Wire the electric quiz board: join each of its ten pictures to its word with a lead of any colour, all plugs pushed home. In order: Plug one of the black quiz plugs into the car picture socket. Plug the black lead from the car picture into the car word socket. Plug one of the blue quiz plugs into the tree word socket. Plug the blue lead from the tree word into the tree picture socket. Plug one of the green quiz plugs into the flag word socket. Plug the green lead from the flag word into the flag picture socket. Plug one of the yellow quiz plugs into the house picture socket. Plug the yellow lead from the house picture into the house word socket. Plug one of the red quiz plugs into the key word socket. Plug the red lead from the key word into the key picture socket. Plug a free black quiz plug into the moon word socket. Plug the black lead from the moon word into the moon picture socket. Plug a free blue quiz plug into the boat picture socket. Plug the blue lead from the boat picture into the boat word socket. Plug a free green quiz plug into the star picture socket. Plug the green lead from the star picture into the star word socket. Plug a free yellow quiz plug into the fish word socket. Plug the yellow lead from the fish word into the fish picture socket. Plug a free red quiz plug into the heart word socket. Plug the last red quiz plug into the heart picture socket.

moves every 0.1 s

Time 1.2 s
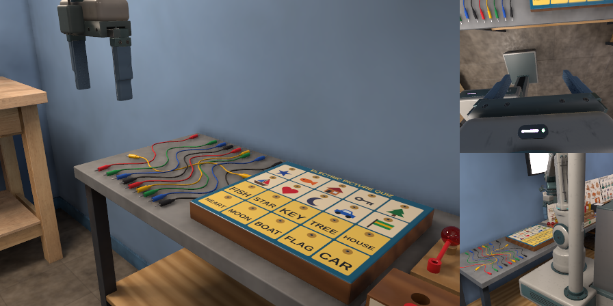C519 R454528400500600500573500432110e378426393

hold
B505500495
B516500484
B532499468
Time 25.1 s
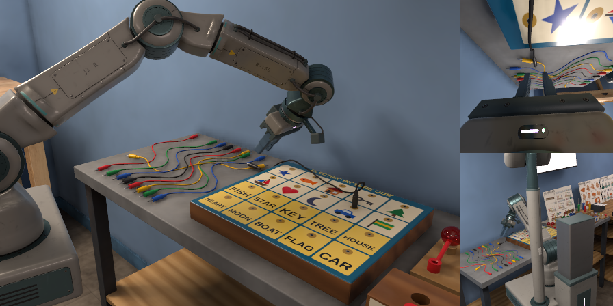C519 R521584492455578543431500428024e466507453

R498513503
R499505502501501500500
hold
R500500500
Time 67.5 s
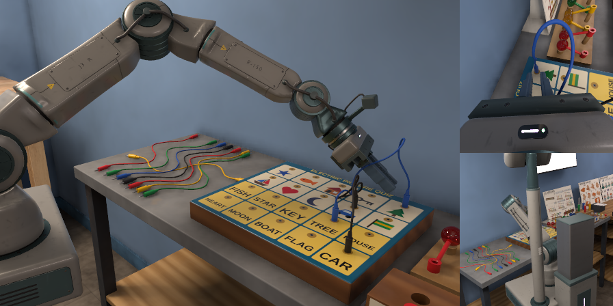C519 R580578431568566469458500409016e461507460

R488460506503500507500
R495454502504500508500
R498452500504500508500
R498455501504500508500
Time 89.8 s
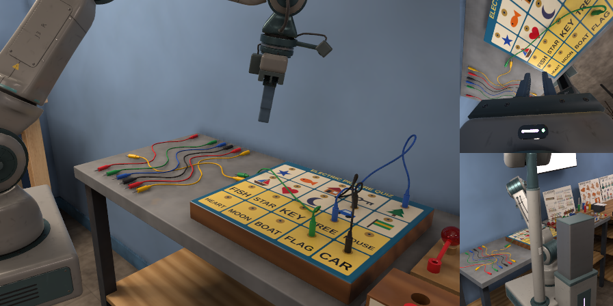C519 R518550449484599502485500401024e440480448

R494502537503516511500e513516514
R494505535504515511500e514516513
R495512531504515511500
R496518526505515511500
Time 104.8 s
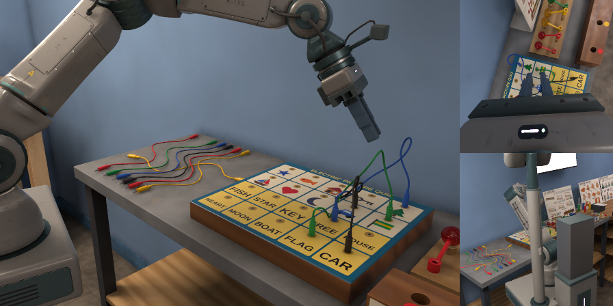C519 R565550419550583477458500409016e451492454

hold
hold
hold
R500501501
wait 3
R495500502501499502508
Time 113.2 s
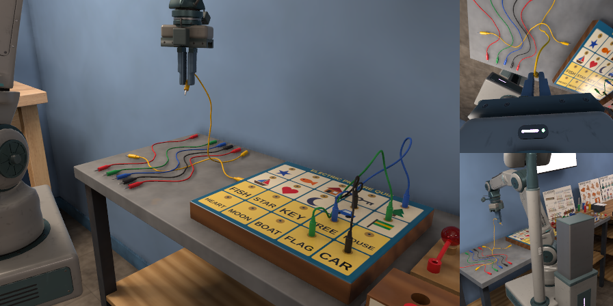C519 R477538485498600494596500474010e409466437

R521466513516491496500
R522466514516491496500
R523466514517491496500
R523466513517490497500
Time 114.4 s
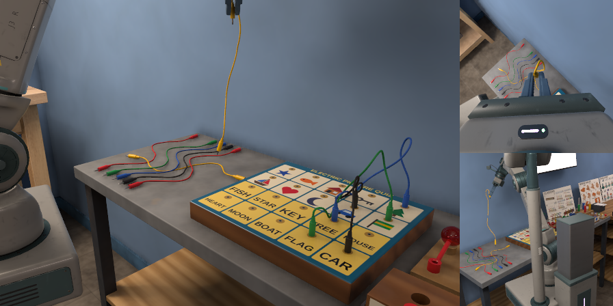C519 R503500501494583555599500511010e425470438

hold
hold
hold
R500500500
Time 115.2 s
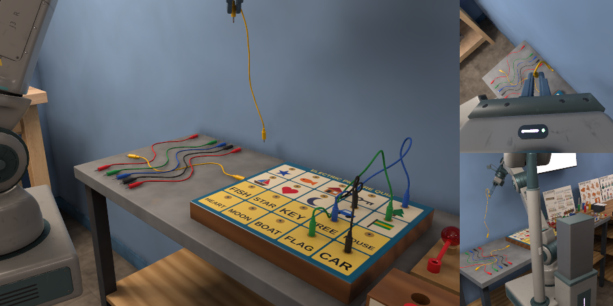C519 R503499501494583556599500511010e426470438

hold
hold
R499500499
R498501497
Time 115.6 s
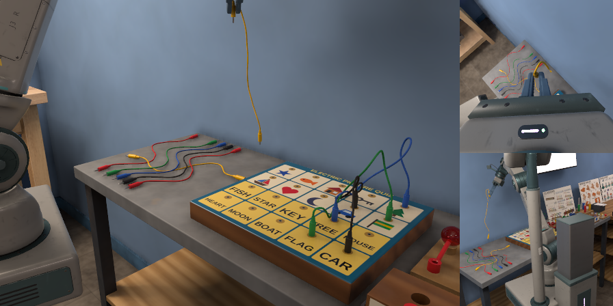C519 R503499501494583556599500511010e426470438

R495501494
R493501492
R492501490
R491502490
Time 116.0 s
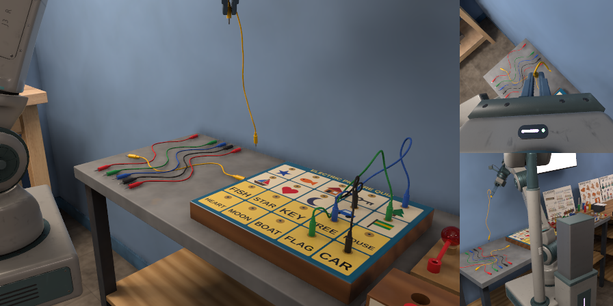C519 R500500497494583556599499511010e423468435

R491502490500500501500
R491502490500501501500
R492502490500503500500
R491502490500505500500
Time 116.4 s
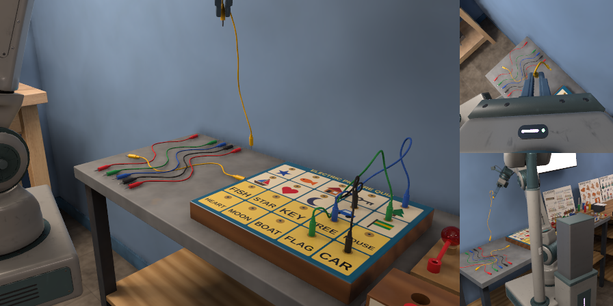C519 R497501493495582556600500508010e418466430

R491502490500507500500
R492503490500509500500
R497506489499510500500
R503511488499509500500
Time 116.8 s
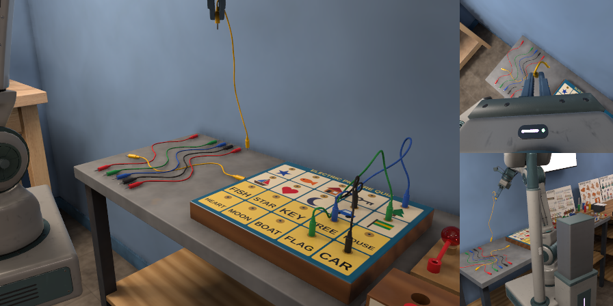C519 R494503489503583556600500495010e412463424

R515518488500509500500
R526522486500510500500
R536525484500510500500
R542526483500510500500
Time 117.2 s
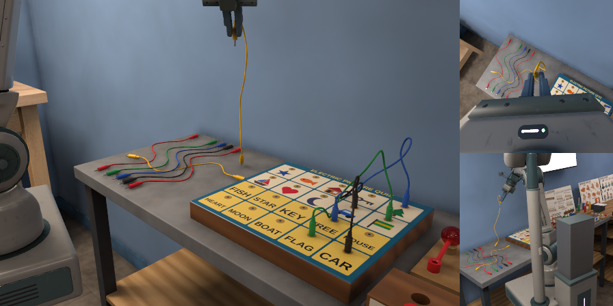C519 R506513483510583555598500482010e414464425

R543527482500510500500
R542529481500510499500
R539533480500509499500
R536536479500509500500e524512514
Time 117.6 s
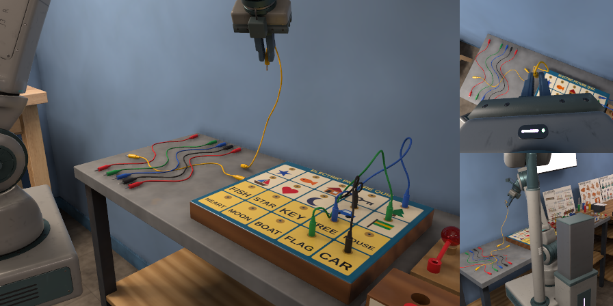C519 R524526475518583553595500468010e425468432

R535537478500510500500e524513513
R534537478500510500500e525513510
R534537477500510500500e527514508
R534538477500510499500e528516507
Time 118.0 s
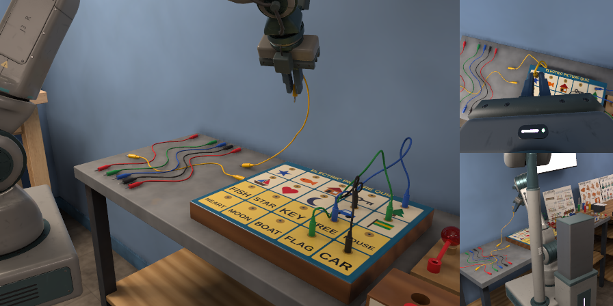C519 R539542466525583550589501455010e436474437

R532537478500510499500e527517506
R531536480500510500500
R529535481500510500500
R528535482500510499500
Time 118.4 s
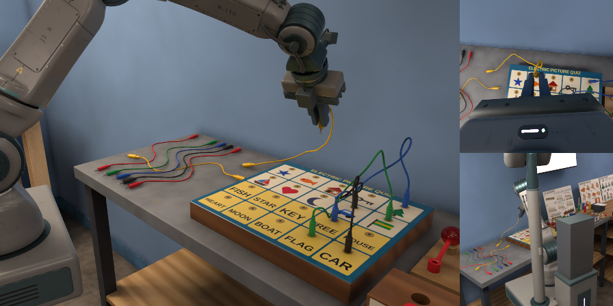C519 R552557457532583546582500443010e448482439

R526534483500509499500
R524533484500509500500
R520531486500509500500
R515529490500508500500e515515505
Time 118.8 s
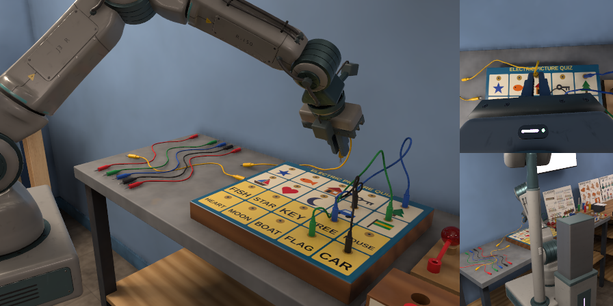C519 R561571451538583542574500433010e457489439

R508525495500506500500e510512506
R503522498
R500515499
R500509500
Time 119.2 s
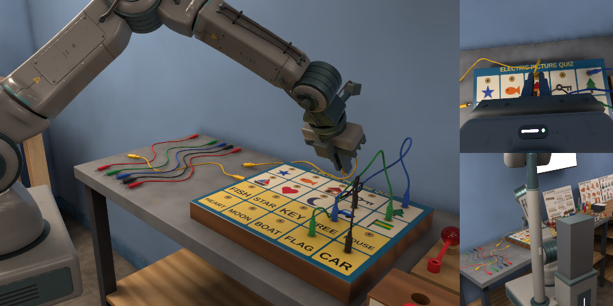C519 R563579450539583540571500430010e461493441

R500505500500501500500
hold
hold
hold
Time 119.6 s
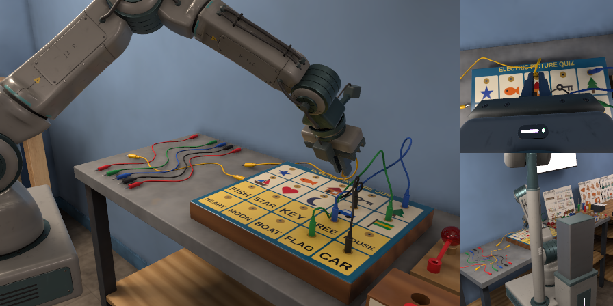C519 R563580450540583540571500429010e461494441

hold
R500502501
R499504501
R499506501
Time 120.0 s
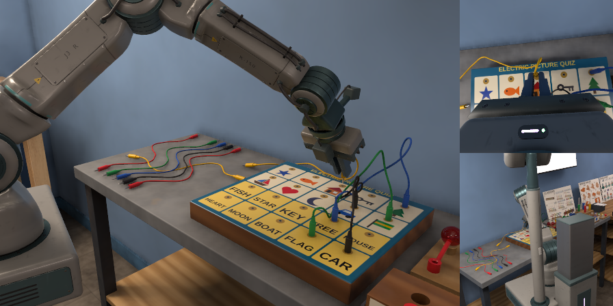C519 R562581451540583540571500429010e461494441

R500507500
R500506500
R500504500
R500502500
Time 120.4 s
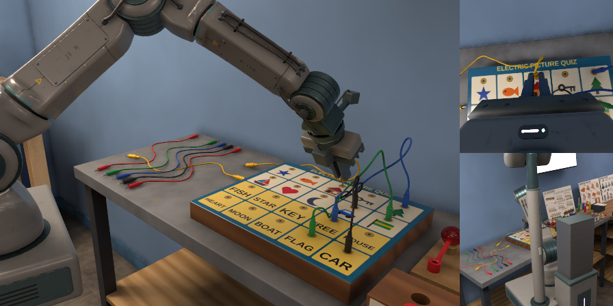C519 R562583451540583540571500429010e462494441

hold
hold
hold
hold
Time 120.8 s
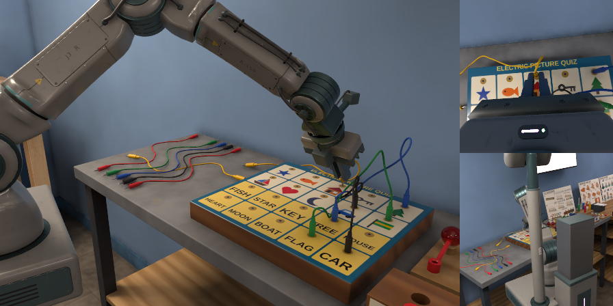C519 R563583451540583540571500429010e462495441

hold
R500504500
R500508500
R500511500
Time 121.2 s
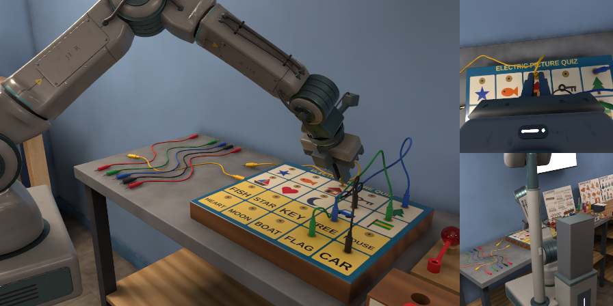C519 R563585451540582540571500429010e462495441

R500512500
hold
hold
R500503500
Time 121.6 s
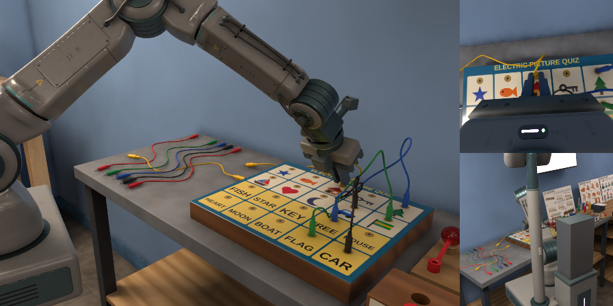C519 R562586450540582540571500429010e463495441

R500500500
hold
R500499500
hold
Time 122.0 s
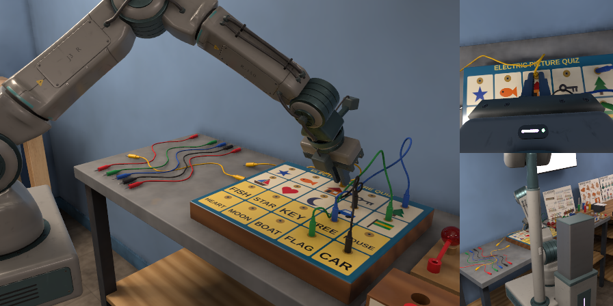C519 R563586451540583540571500429010e463495441

hold
hold
hold
R500499500500500500510
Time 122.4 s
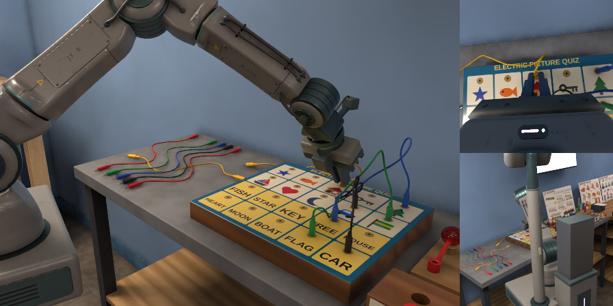C519 R563586451540583540571500429010e463496441

R500499500500500500507
hold
hold
R498498499
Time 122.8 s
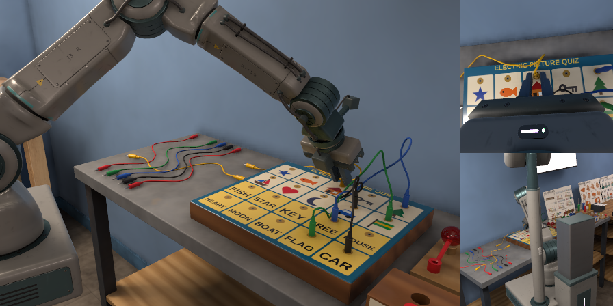C519 R563586450540583540571500429017e463495441

R496492496
R492484492
R488475489498500501500e486486500
R488467489496500504500e485487503
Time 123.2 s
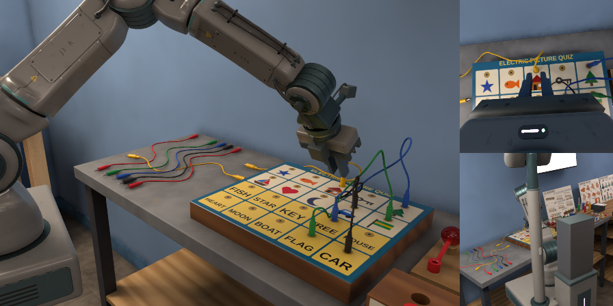C519 R559578447539584538571500429017e459491440

R492459493495500506500e487490504
R497455495494500507500e491493504
R498453497493500507500e494496504
R499457499494500506500e497499503
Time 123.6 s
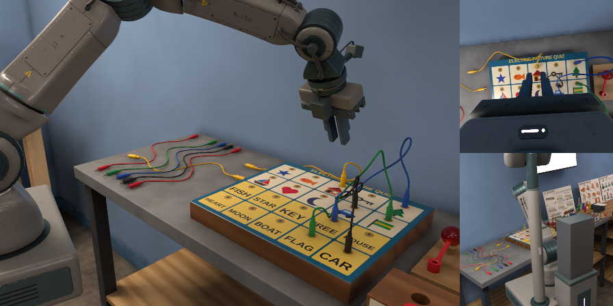C519 R557559445531590531571500429017e455488442

R499464498495500505500
R499475499497500504500
R500488500498500502500
hold
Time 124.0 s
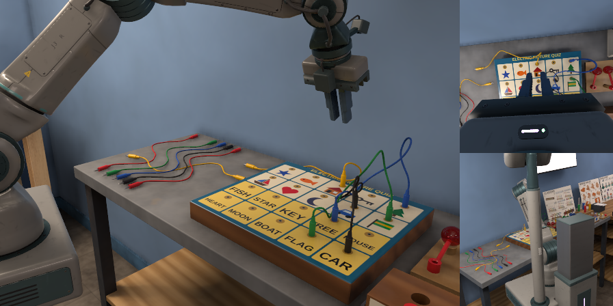C519 R557550445527593526571500429017e455488442

hold
hold
R497500503499502501508
R495500507498504503500
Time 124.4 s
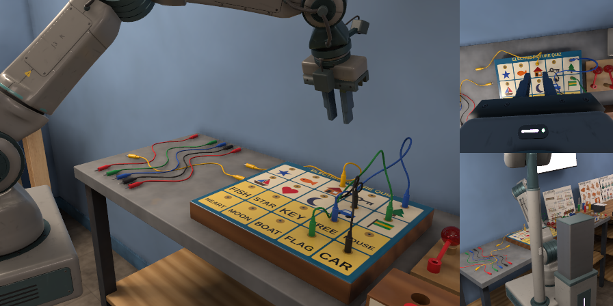C519 R556550446526593525569500428025e454488442

R490500513496508505500
R487501517495512507500
R483501522494514508500
R483501523494514509500
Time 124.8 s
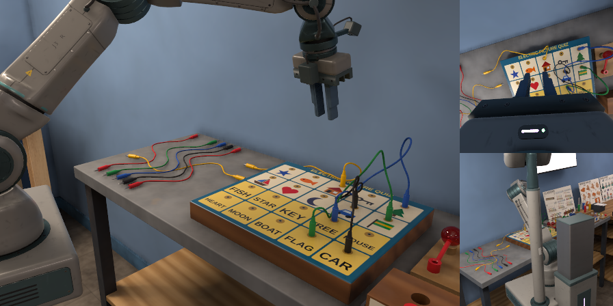C519 R550550454520597514556500417025e451489449

R483501523494514510500
R483501523495515510500e500512520
R483501524495515510500e501514519
R483501523496515511500e504514515
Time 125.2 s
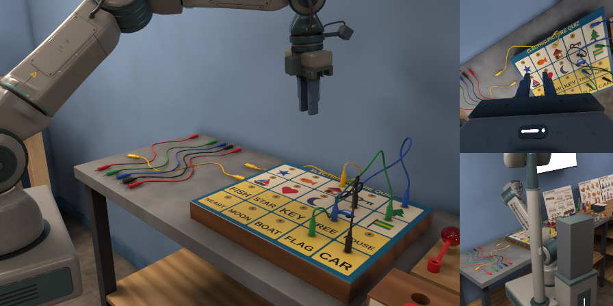C519 R543550464508600503537500407025e450493457

R483501523497515511500
R483501523497514511500
R483500523498514511500
R484500523499515512500
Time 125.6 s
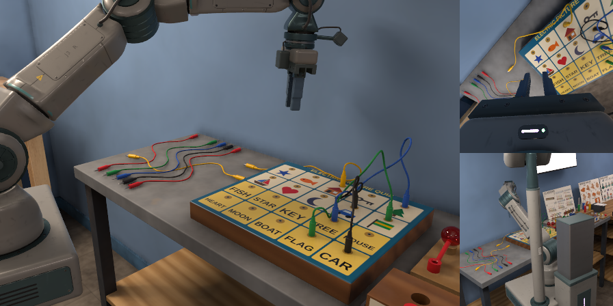C519 R535551473493600499516500401025e453499461

R485502522499515512500
R486506521499514512500
R487511518500514511500
R490516515502515511500
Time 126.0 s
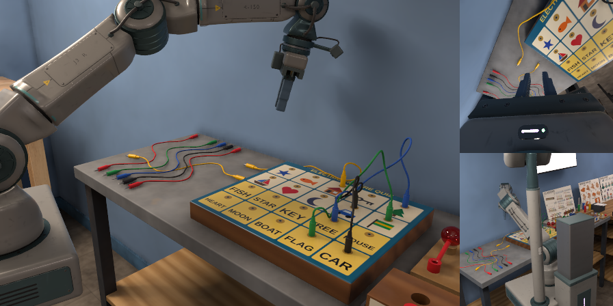C519 R529554481476597501494499400025e457505462

R492520513502515511500
R493523512502515511500
R493524512503515511500
R492523512504515511500
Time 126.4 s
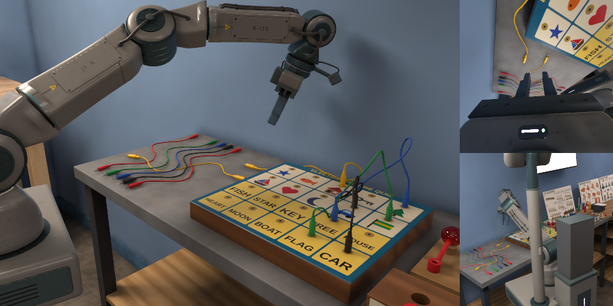C519 R526564487462592511472500404025e462510462

R493523512504514511500
R493523512505514510500
R494524510505515510500
R494523510506515510500
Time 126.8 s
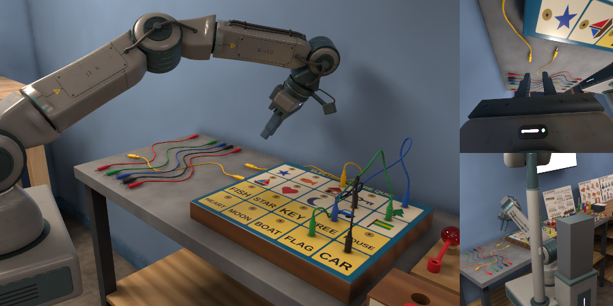C519 R523574491453584526452500412025e465514462

R494524510506515509500
R495524510506514508500
R495522509506512507500
R496521507505510506500
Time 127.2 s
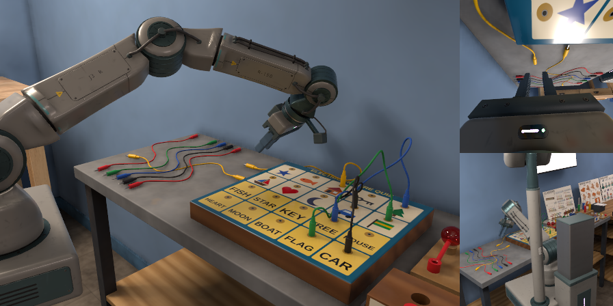C519 R521584495450575542436500423025e466516462

R497516505503507504500
R498510503502504502500
hold
hold
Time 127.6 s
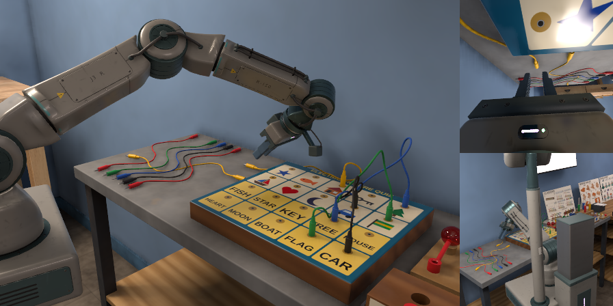C519 R520588496450573546432500427025e466517462

hold
R497503503
R493508506501499501500
R489513510502498502500
R488517511502497502500
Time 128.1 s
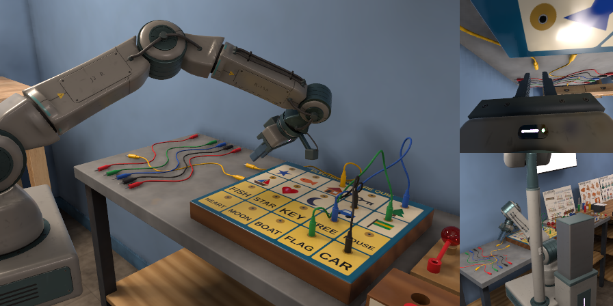C519 R517591498448572547433500426025e466518463

R490517509502497502500
R494515505
R498511501501499501500
R499507500
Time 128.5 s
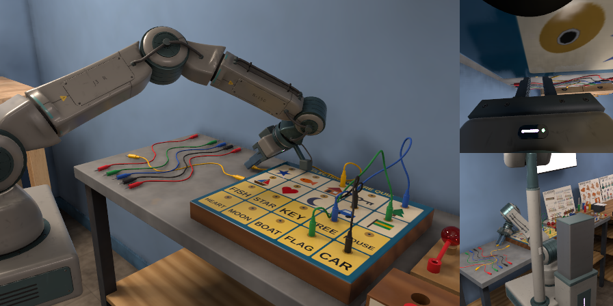C519 R514597501445570547435500424025e466521464

R500505500
hold
hold
hold
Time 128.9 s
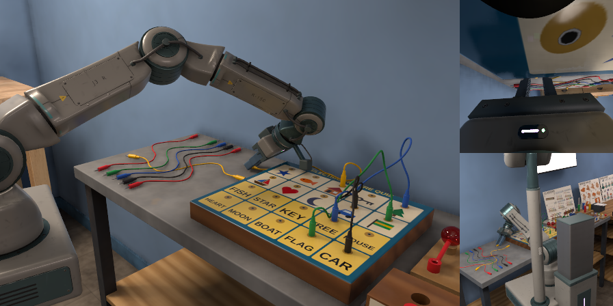C519 R514597501446571546435500424025e466521465

R499504501501500502476
hold
hold
hold
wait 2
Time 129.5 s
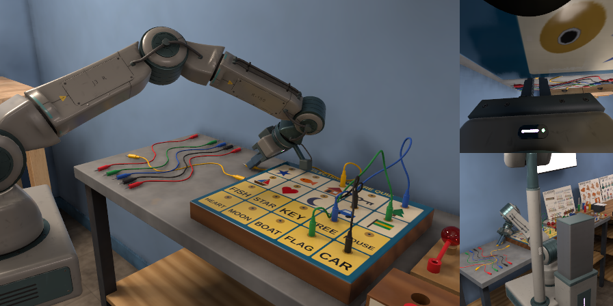C519 R514597501446571545435499424010e466521465

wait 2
R500501500
R500496500502500501500
R501486499500498499500
R502473496497495496500
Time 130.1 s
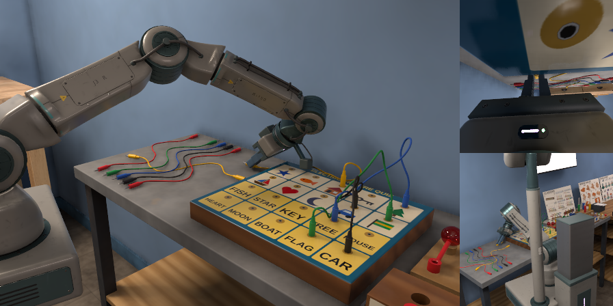C519 R515595500446571545436500423009e466520464

R505462490494493492500
R510456483492491490500e489481498
R513452477491489488500e490482497
R514451474491489487500e491481495
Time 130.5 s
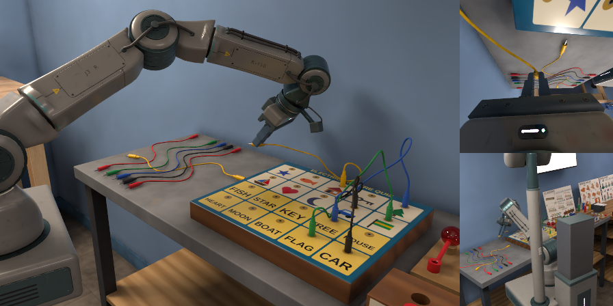C519 R519577494452582531446500416009e462512463

R514453472492489487500
R514456470492489487500
R517465466493489486500
R519476461494489486500
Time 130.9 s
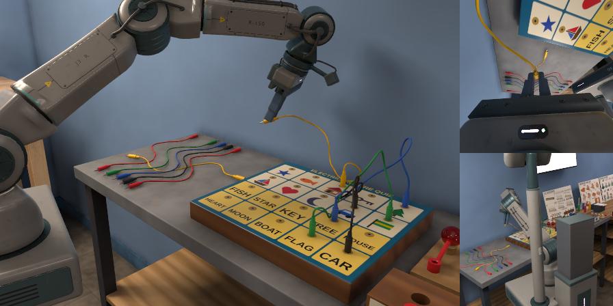C519 R525559482466593515461500408009e459504459

R521487456494489485500
R522494454494489485500e493489496
R522497452495488485500e492490497
R522499452496488485500
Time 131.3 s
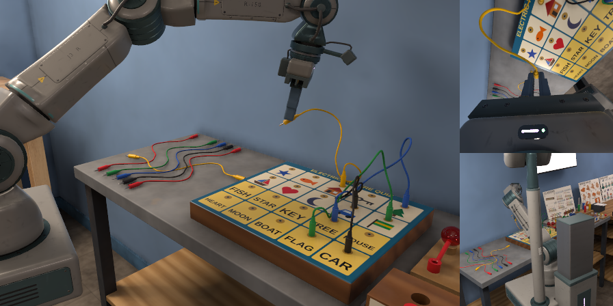C519 R535555463485599504477500403009e456499457

R522498451496489484500
R521498451497489484500
R521498451498489484500
R522499451499489484500e495487486
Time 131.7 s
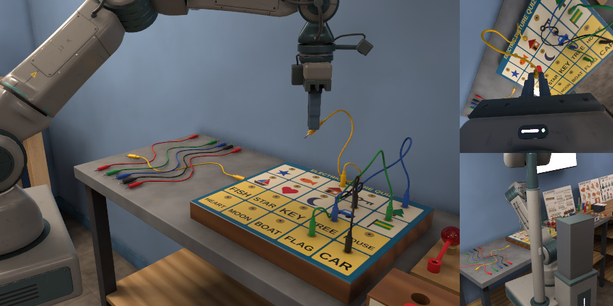C519 R545554442507600500494500400009e453492451

R522498451499489484500
R521498451499489484500
R520499450501489483500
R520500451502489483500
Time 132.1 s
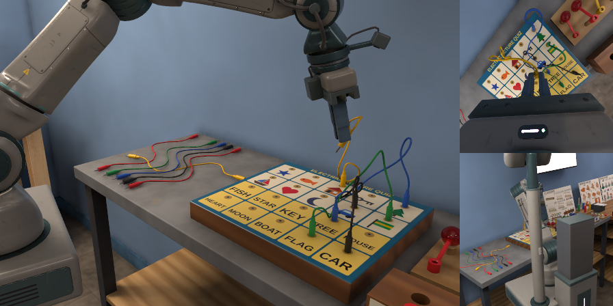C519 R554553421530595503510500401009e453487442

R518506456502489484500
R515515464503489484500e503493472
R510525473503489484500
R506534481504489484500
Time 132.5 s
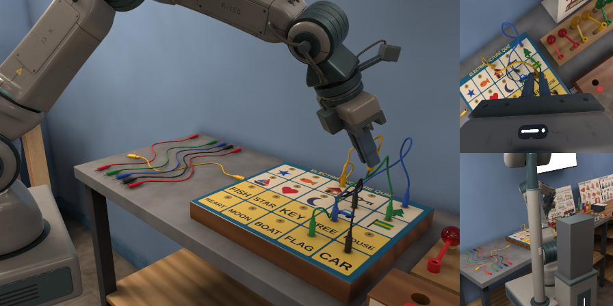C519 R561559405549586513527500404009e454483430

R503537488505490485500
R501534492505490486500
R500529496504491488500
R499525498503494492500
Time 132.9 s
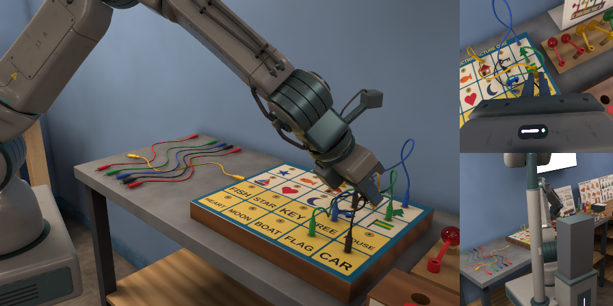C519 R562574401562574527540500408009e457483417

R499520500502497495500
R499513501
R500507501
hold
